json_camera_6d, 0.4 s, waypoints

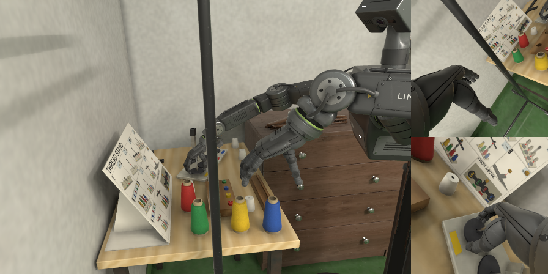R -38 141 1263, 6 93 36, -96 15 -22, 50, tips 13 7 105, 20 69 106, 5 70 105, -8 34 50, -18 34 46. L 130 82 581, 6 93 35, 97 3 -24, 81, tips 13 10 103, 18 -89 104, 3 -90 105, -11 -90 102, -24 -88 86. Base. Camera 605, -6 -93 -35
{"right": {"position": [-0.038, 0.141, 1.263], "rotation": [0.258, 0.337, -0.905, -0.964, 0.145, -0.221], "gripper": 0.050, "thumb": [0.013, 0.007, 0.105], "index": [0.020, 0.069, 0.106], "middle": [0.005, 0.070, 0.105], "ring": [-0.008, 0.034, 0.050], "little": [-0.018, 0.034, 0.046]}, "left": {"position": [0.130, 0.082, 0.581], "rotation": [0.237, -0.357, 0.903, 0.970, 0.028, -0.243], "gripper": 0.081, "thumb": [0.013, 0.010, 0.103], "index": [0.018, -0.089, 0.104], "middle": [0.003, -0.090, 0.105], "ring": [-0.011, -0.090, 0.102], "little": [-0.024, -0.088, 0.086]}, "base": [0.000, 0.000, 0.000]}

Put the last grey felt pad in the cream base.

{"right": {"position": [-0.037, 0.147, 1.266], "rotation": [0.259, 0.344, -0.903, -0.965, 0.142, -0.222], "gripper": 0.035, "thumb": [0.013, 0.013, 0.105], "index": [0.020, 0.066, 0.105], "middle": [0.005, 0.067, 0.105], "ring": [-0.009, 0.035, 0.049], "little": [-0.017, 0.033, 0.046]}, "left": {"position": [0.131, 0.081, 0.580], "rotation": [0.237, -0.358, 0.903, 0.970, 0.028, -0.243], "gripper": 0.081, "thumb": [0.013, 0.010, 0.103], "index": [0.018, -0.089, 0.104], "middle": [0.003, -0.089, 0.105], "ring": [-0.011, -0.090, 0.102], "little": [-0.024, -0.088, 0.086]}, "base": [0.000, 0.000, 0.000]}
